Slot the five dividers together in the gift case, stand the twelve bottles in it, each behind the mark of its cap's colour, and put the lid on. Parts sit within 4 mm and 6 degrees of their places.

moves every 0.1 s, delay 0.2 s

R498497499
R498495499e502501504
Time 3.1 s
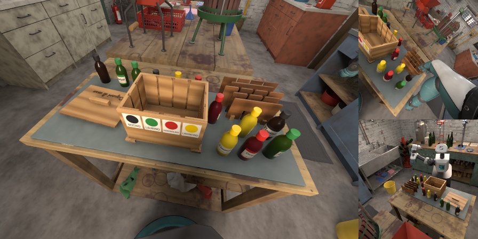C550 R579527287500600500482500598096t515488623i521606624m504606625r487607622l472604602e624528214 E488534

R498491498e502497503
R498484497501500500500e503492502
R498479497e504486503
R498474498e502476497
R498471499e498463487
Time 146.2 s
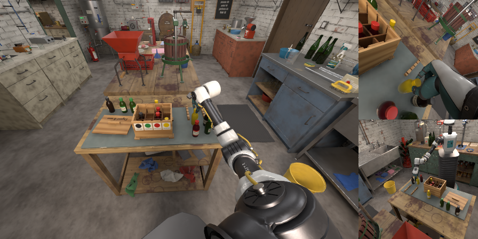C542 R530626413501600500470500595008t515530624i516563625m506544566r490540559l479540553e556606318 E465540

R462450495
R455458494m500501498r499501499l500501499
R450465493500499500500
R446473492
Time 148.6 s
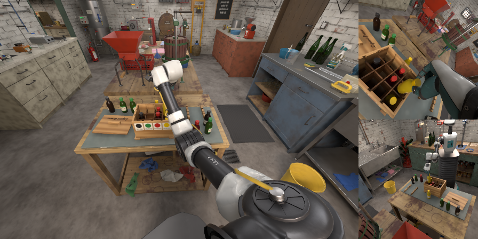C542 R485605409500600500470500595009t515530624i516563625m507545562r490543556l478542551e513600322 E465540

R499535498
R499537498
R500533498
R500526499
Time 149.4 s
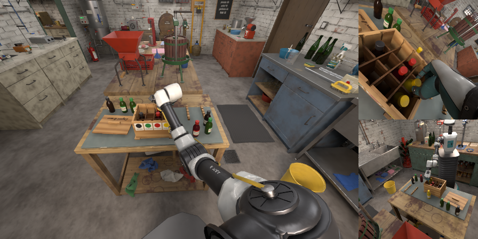C542 R485631409501600500470500595009t515530624i516563625m507545562r490543556l478542551e517610315 E465540

hold
R500499499
hold
R500500499t501509498i501492498
Rt499500500i500499500
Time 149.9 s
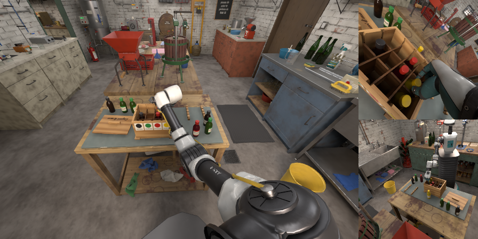C542 R485632409500600500470500595009t515530624i516563625m507545562r490543556l478542551e517611315 E465540

Rt500498500i500502500
Rt500496500i500504500
R500499498t500496500i500504500
hold
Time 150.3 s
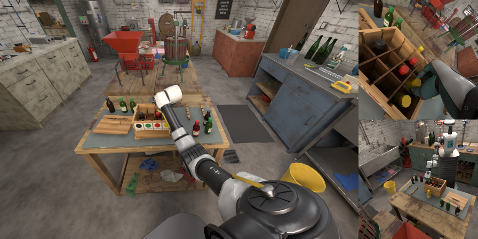C542 R485632409500600500470500595012t515528625i515565626m507545562r490543556l478542551e517611315 E465540

Ri500502500m500499505r500498503l501498502
Rm500498507r500499503l500499503
Rm500498508r500498506l501498506
Rm500500506r500500504l500499504
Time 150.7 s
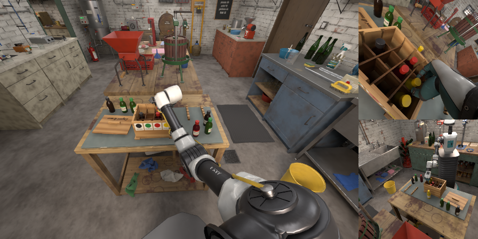C542 R485632409501600500470500595017t515525625i515569626m507544565r490542558l479541552e517611315 E465540

R500494499m500501504r500500504
R500487498m500500502r500500502l500500502
R501477497500498500500t500499500i500501500m500500502r500500502
R504469497500494500500r500500502l500500502
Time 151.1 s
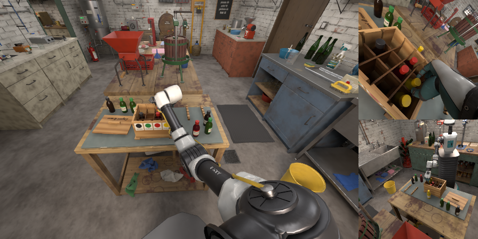C542 R485631409500600500470500595017t515524625i515569626m507543572r490541563l478540557e517611315 E465540

R510468496500489500500
R518474493500485500500r500499501
R524483490500482501500r500499501
R528489489500480501500
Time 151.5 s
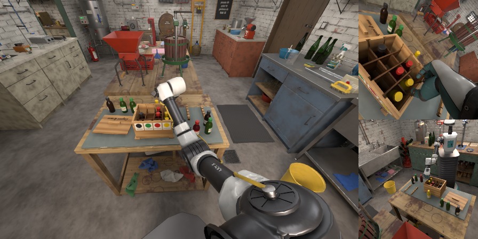C542 R488621408501600500460500592018t515524625i515571626m507543574r490541565l478539559e519608318 E465540

R529494488500480500500
R530496488500480500500
R529498488500480500500
R529499488499480501500
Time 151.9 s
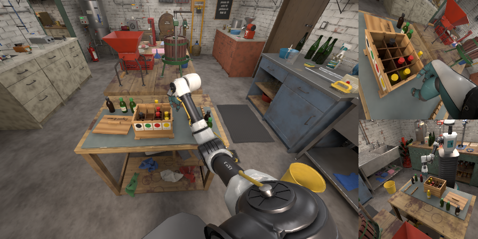C542 R499617404500600501437500577018t515524625i515571626m507543574r490540566l478539559e534608320 E465540

R529501488499481501500
R530501489500481501500
R529502489500480500500
R529503488500480500500
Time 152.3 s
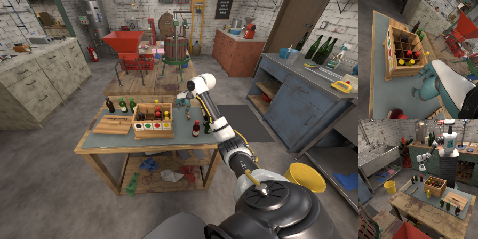C542 R510618399500600500418500557018t515524625i515571626m507543574r490540566l478540559e553605320 E465540

R529504488499481500500
R529504488499481501500
R527504489500485501500
R522503491500490500500
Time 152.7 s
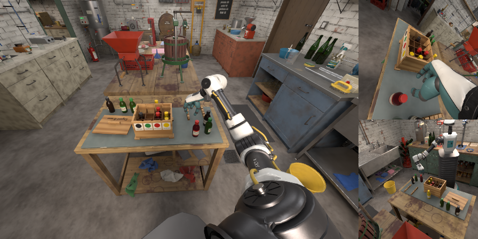C542 R522620395500600500406500533018t515524625i515571626m507543574r490540566l478540559e568599319 E465540

R515503493
R507505496
R501505498500500500500
hold
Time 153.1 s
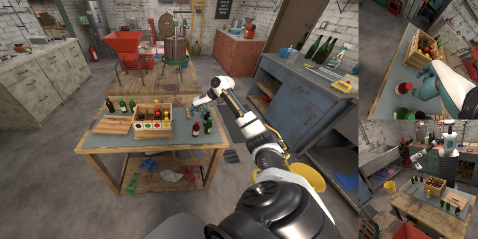C542 R530622392500600500402500521018t515524625i515571626m507543574r490540566l478540559e576594317 E465540

hold
R500498498
R500498498
hold
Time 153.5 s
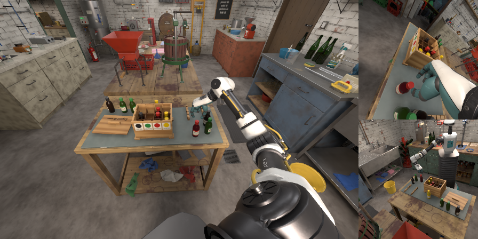C542 R530623392500600500402500521018t515524625i515571626m507543574r490540566l478540559e577594316 E465540

hold
R500504499
R500511499
R500519499
R500522499501499500500t500506500i500494500
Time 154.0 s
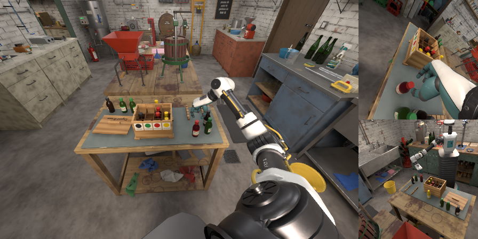C542 R530624392500600500402500521018t515524625i515571626m507543574r490540566l478540559e577594316 E465540

R500519499
R500513499i500494500
R499505498t500505500i500494500
Rt500502500i500499500
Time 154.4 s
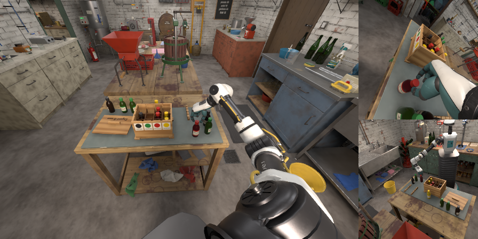C542 R531633392500600500402500520012t515528625i516566626m507543574r490540566l478540559e576598314 E465540

Rt501506498i501492497r500500499l501500500
Rt501512496i502486495m500500497r500500497l501500498
Rt502517494i503482494
R500498499m500500497r500500497l501500497
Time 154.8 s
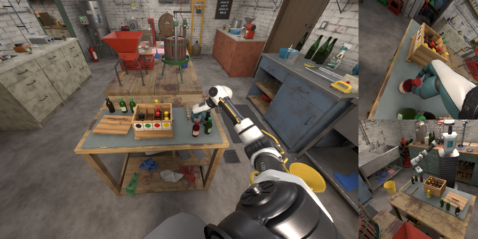C542 R530634392500600500402500520009t515529625i515565626m507543574r490540566l478540559e576598314 E465540

Rm500500497r500500497
R500495499m500500497r500500497l500500498
R500488498m500500497r500500497l500500498
R498476499
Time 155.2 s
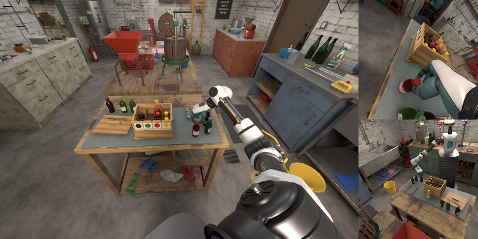C542 R531634392500600500402500520008t515530624i516564625m507543570r490540562l479540556e576598314 E465540

R496462499m500500497r500501497l500501498
R492452499
R487447498m500500497l500501498
R478448499m500501498r499501498l500501498
